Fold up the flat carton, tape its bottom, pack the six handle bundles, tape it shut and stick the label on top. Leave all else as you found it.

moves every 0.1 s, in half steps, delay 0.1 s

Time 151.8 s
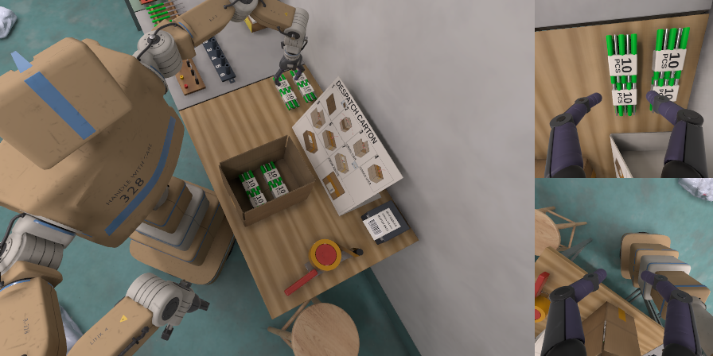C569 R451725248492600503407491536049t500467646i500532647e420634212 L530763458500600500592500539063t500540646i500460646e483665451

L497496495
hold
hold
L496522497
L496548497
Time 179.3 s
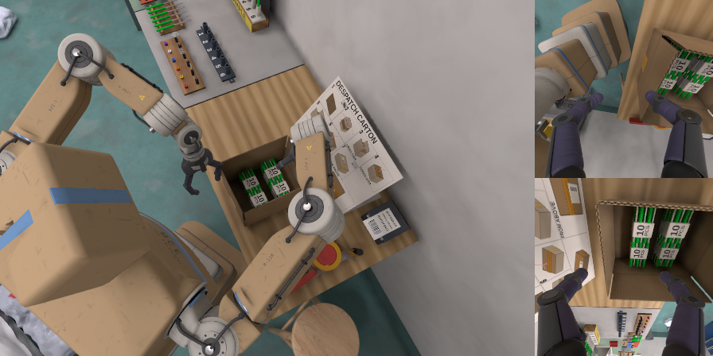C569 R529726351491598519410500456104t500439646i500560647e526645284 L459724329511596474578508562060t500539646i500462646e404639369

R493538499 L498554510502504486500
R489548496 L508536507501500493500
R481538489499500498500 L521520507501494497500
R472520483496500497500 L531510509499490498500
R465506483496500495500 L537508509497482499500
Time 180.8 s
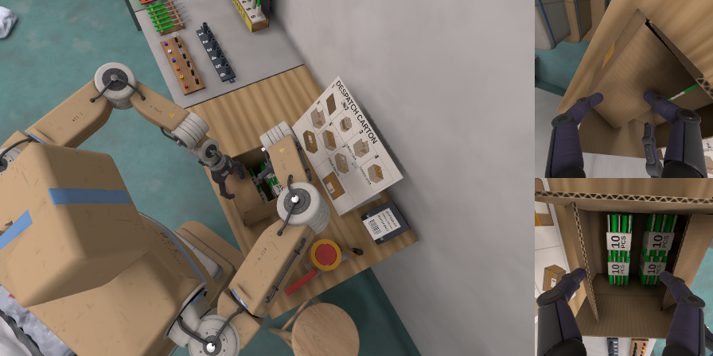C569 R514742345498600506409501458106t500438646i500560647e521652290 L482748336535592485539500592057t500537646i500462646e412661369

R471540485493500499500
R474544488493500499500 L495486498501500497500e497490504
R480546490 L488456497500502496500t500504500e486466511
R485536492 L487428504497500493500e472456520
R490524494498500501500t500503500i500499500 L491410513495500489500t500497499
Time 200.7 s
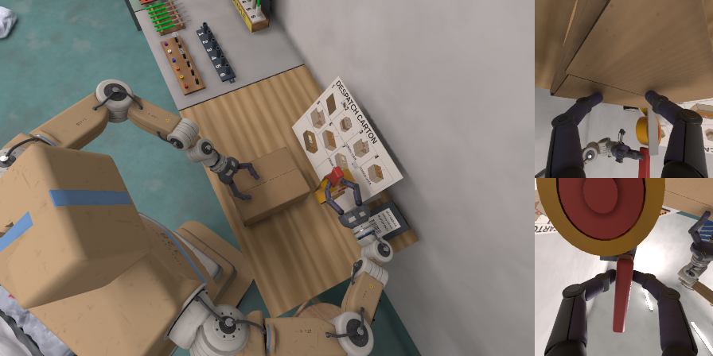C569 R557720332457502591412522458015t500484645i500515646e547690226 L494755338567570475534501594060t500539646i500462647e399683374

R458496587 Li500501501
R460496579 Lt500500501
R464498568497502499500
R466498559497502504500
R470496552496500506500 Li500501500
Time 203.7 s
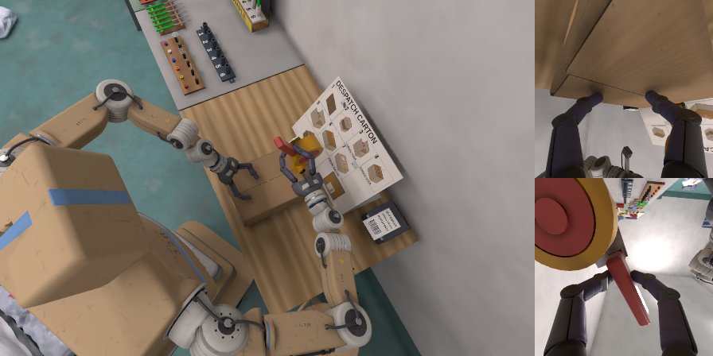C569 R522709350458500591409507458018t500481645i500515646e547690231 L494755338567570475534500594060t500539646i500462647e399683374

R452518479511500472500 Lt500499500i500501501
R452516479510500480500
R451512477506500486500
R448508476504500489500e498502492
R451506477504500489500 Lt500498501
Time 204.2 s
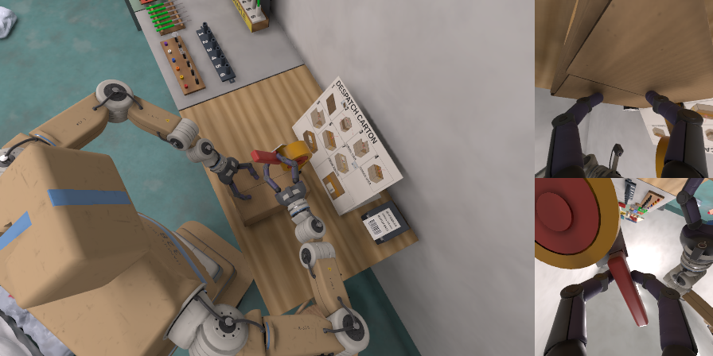C569 R510713344458500591414531460017t500482645i500516646e546692228 L494755338567570475534501594060t500539645i500462647e399683374

R449506478504500489500 Li500500501
R455506480505500491500
R470502488
hold
R497500499
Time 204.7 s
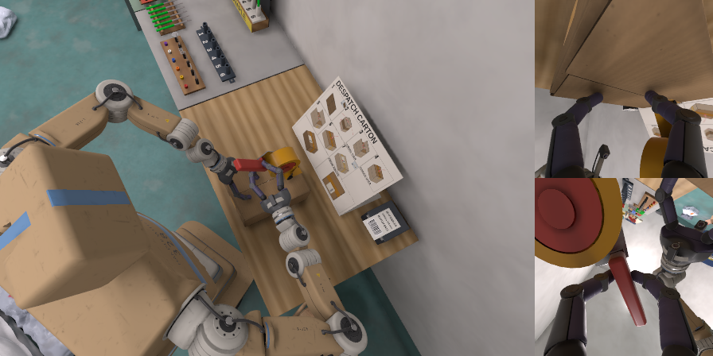C569 R500715339458500591416539462017t500482645i500516646e545694226 L494755338567570476534500594060t500539646i500462647e399683374

hold
L494508501t500501500i500499500
R497498499496498506500 L489490510501498502500
R497498499494498512500 L482472522502494499500i500498500
L469470537499486489500t500501500
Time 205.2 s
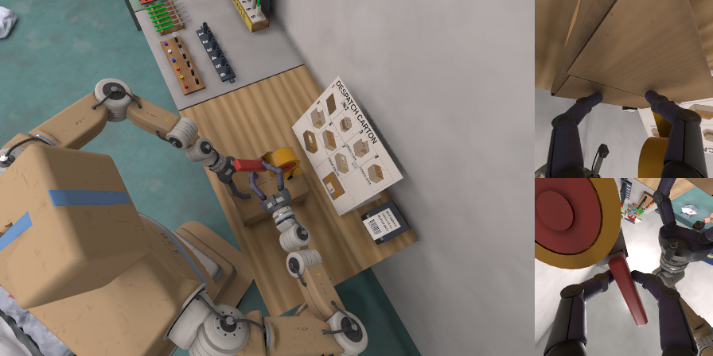C569 R500715339458500591416537461017t500482645i500516646e545694226 L493754339567570476533500594061t500539646i500461647e398682375

R495500498496500506500 L455484550497476484500t500501500i500499500
L448496558496470482500
L449502556495470480500
L452514543496474482500
L458524527498480486500e445538496
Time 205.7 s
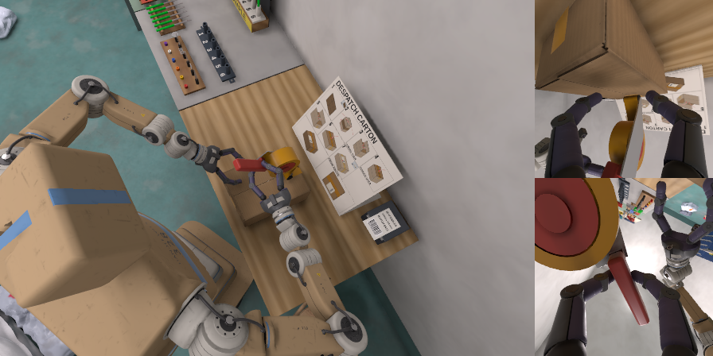C569 R500715339458500591415535460018t500482645i500516646e545693225 L482751353580559491511500599063t500540646i500460647e379687380

L472528511499488489500e471530492
L488524503e491522491
L497514499
L497510499
L497510499
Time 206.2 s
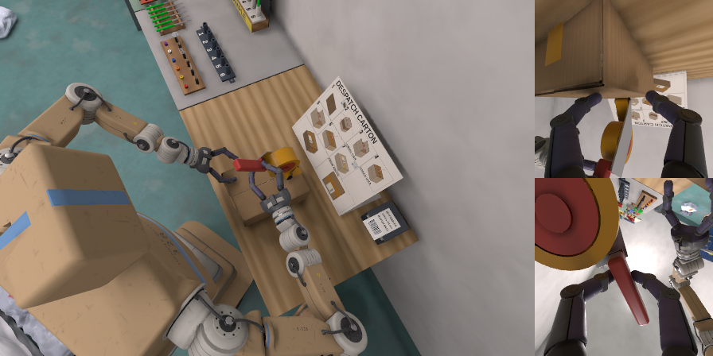C569 R500715339458500591415535460018t500482645i500516646e545693225 L478756356585553496503501600063t500540646i500460646e371693379

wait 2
L500510500
L501510502 B498501500
L505508502 B497502500
L508508503i500501501 B496502500
R497498499 L509508505 B495502500
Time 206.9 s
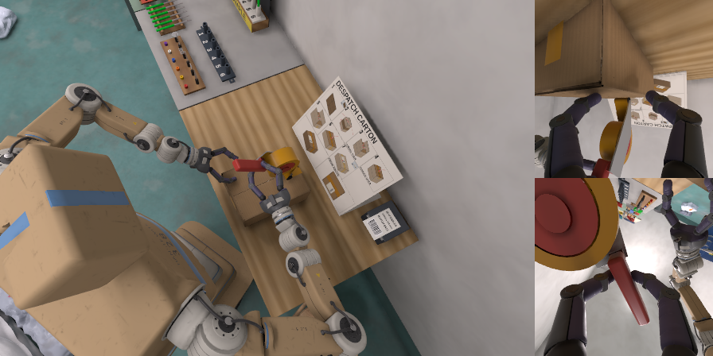C569 R499715339458500591415535460018t500482645i500516646e544694225 L478756356585553496503502600064t500540646i500460646e371693378

L512508506 B493503500
L514510506 B493504500
L517510507i500501502 B492505500
L520510508 B491506500
L521510507i500502502 B489506500
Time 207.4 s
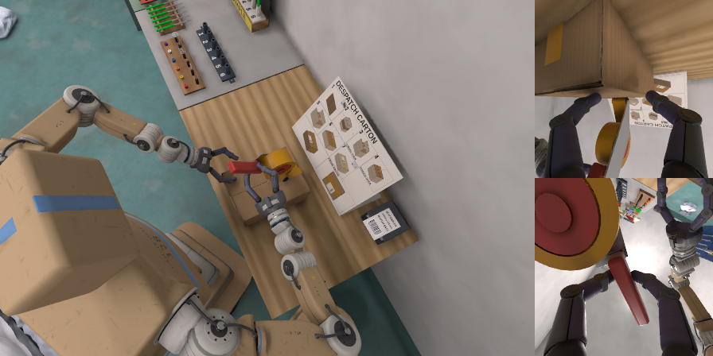C569 R496715337458500591415535460018t500482645i500516646e541694224 L478756356585553496504502600064t500540646i500459646e370693376

L522510509 B489506500
L525510510i500502501 B488506499
L528510511 B487507499
L526510512 B487507500
L528510513 B486507500
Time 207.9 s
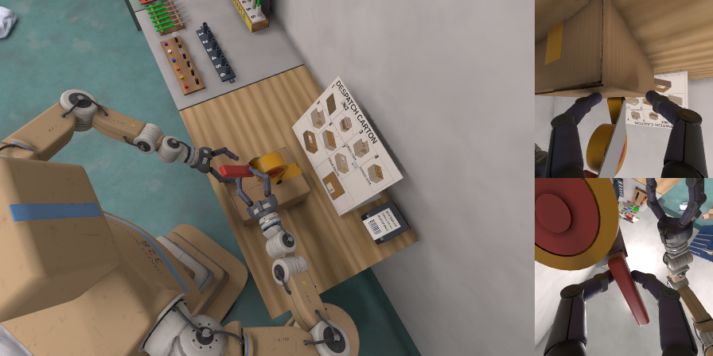C569 R489715334458500591415535460018t500482645i500516646e535694220 L478756356585553495504502600063t500540646i500460647e370693372

L529510515 B486508500
L530510512 B486508500
L531510514 B485508500
L531510514 B485508499
L531510514 B485508499
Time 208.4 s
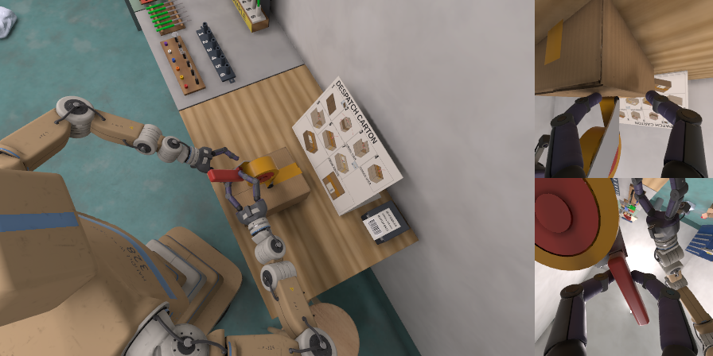C569 R482715331458501591415535460018t500482645i500516646e527694217 L478756356585553495504502600063t500540646i500460647e369693367

L531510514 B485508500
L531510514 B485509500
L530510512 B485508500
L528510513 B485508500
L528510511 B486508500
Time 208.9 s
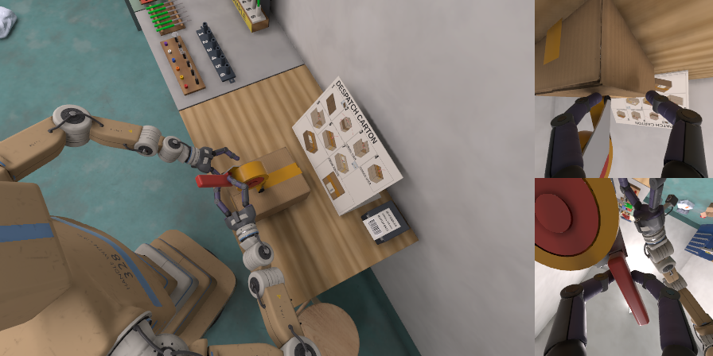C569 R473715327458500591415535460018t500482645i500516646e519694213 L479756356585553495504502600063t500540646i500460647e369693360

L528510511 B486508499
L526510512 B487507499
L525510510 B487507500
L524510508 B488506500
L522510509 B489506500
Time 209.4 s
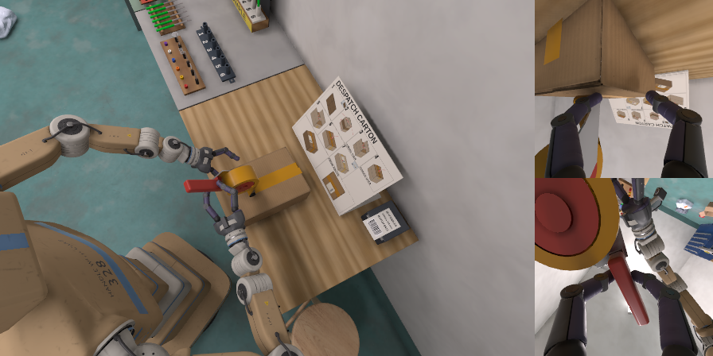C569 R466715323458500591415535460018t500482645i500516646e511694209 L479756356585553495505502600063t500540646i500460647e369693352

L521510507 B490505500
L520510508 B491505500
L516510506 B492505500
L515510504 B493504499
L512510503 B494503499
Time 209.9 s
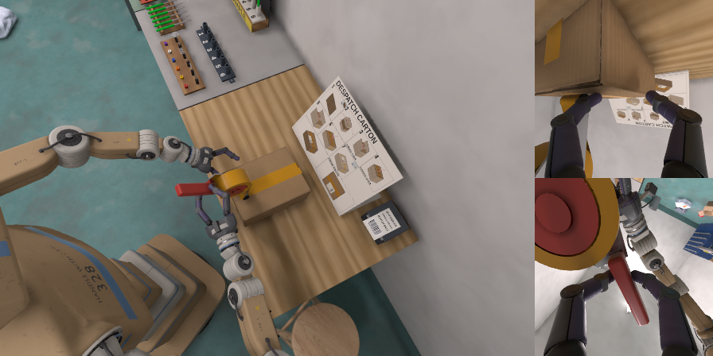C569 R461715320458500591415535460018t500482645i500516646e506694206 L479756356585553495505502600063t500540646i500460647e371693344

L510510502 B495503500
L507510501 B496502500
B497501500
L499510498
Li500501500
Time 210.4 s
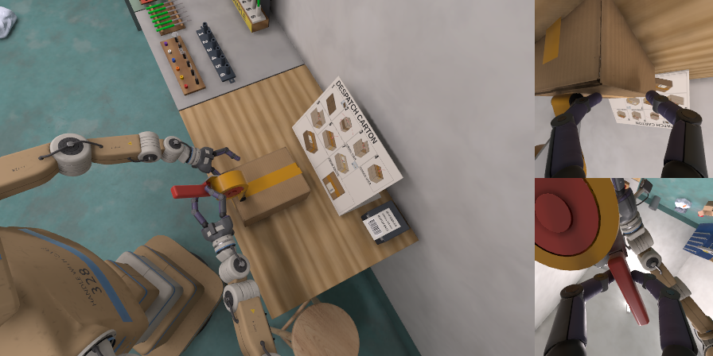C569 R458715319458500591415535461018t500482645i500516646e503694205 L479756355585553495505502600063t500540646i500461647e373693338

hold
hold
R480500496504500498500 L497504499500500500500
R465502492507498497500 L496508500
R464504491510498489500 L496510497i500501501
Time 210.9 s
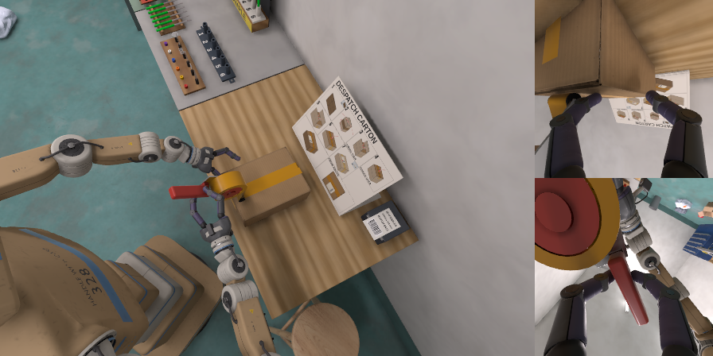C569 R456715318458499591416538461017t500482645i500516646e503694205 L479756356585552494505503600064t500540646i500460646e373693337

R473506491513498476500
R480506492515500471500
R480506492516500468500
R478508491515500466500t500531482i500454469 Li500502502
R472510489516500464500
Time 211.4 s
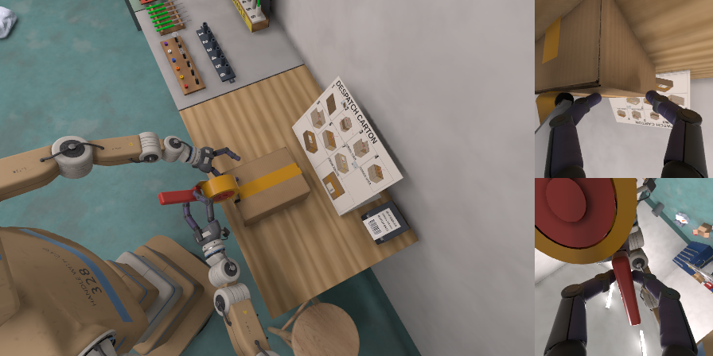C569 R450718316457498590428561467016t500484644i500516646e501697205 L479756356585552494505503600064t500540646i500460646e374693336

R467512487518500463500
R464512484517498465500
R456512481514498469500
R452510479512500474500t500529484i500453467
R466504485508500485500
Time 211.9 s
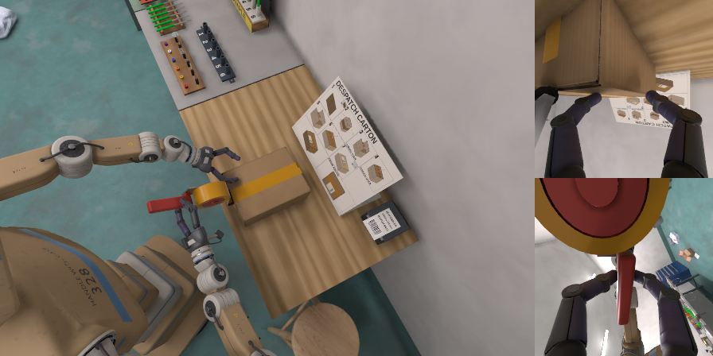C569 R441722312456499590450583476015t500486643i500517647e500700205 L479756356585552494505503600063t500540646i500460647e374693337

Li500503501
hold
R500496500501500497500
Rt500527485i500453467
R497500499
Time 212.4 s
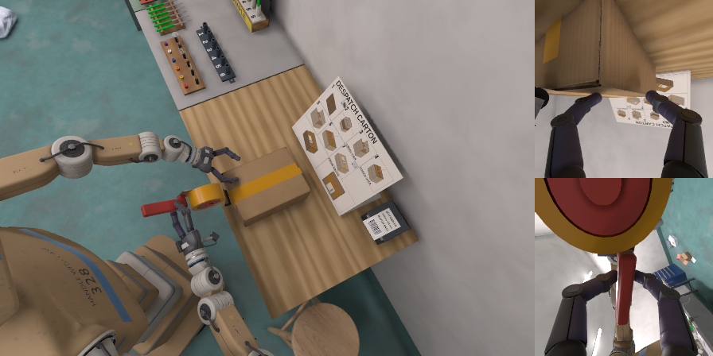C569 R438723311456499590453586478015t500486643i500517647e498702205 L479756356585552494505503600063t500540646i500460647e374693337

R499516503
R503532505503500496500
R511524508506500486500
R518506509510500475500
R514496506514500469500e510486511
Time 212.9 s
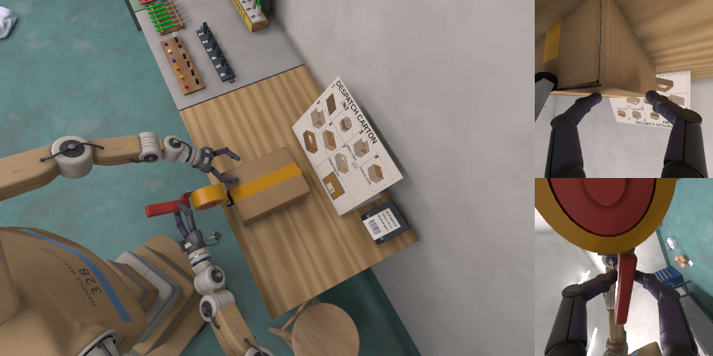C569 R440728312456499590458589480015t500486643i500517647e497704206 L479756356585552494505503600063t500540646i500460647e374693337

R505494502517500465500
R500496500517502461500
R500500500517502461500
R500510500513500467500t500527486i500451465
R501522502512500474500
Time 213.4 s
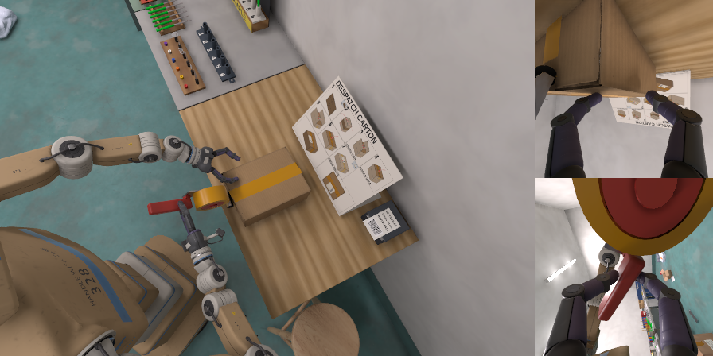C569 R440728312455500589485599493017t500486643i500519648e498702207 L479756356585552494505503600063t500540646i500460647e374693336

R505528502
R513524505504502494500
R525502510496502506500
R535480517489502519500
R539468517486502527500
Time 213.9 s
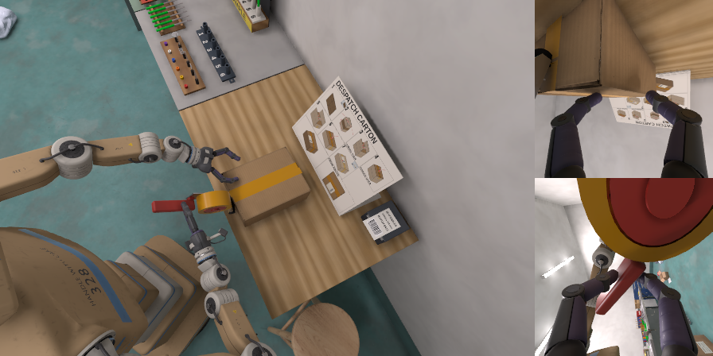C569 R443733313455499589484598493018t500485644i500519648e497704208 L479756356585552494505503600063t500540646i500460647e374693336

R539468517487502528500
R536468516487502528500
R536470514487502528500
R522480509493500517500t500527486i500450463
hold
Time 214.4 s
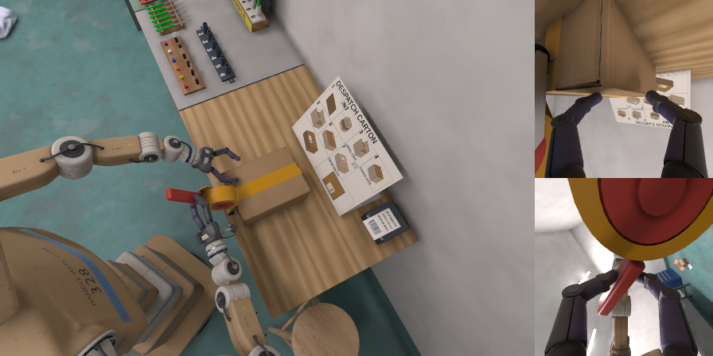C569 R452725317456499590456588480017t500485644i500519648e500700207 L479756356585552494505503600063t500540646i500460647e374693336

hold
hold
R488494493 L497498499
R474490484 L497486499
R468486480501500497500 L498474496i500502500
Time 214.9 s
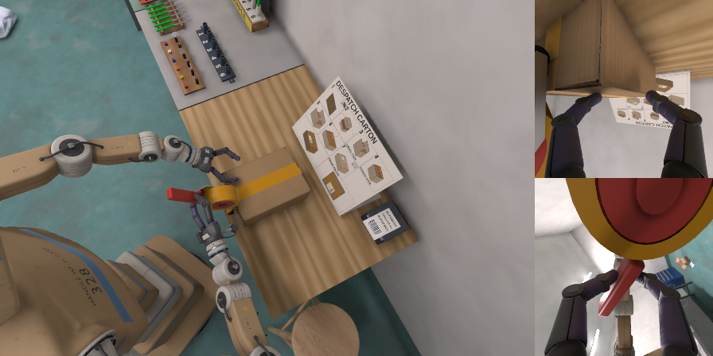C569 R451725317456499590456587479017t500485644i500519648e500700207 L479756356585553494505503600063t500540646i500460647e373693337

R466482476 L495466494i500500499
R473470467 L489472490503502501500i500499499
R485454454499498498500 L483480484502506504500
R506444435496496502500 L477482476503510505500i500499500
R529444417496496502500 L472480469501512506500i500499500
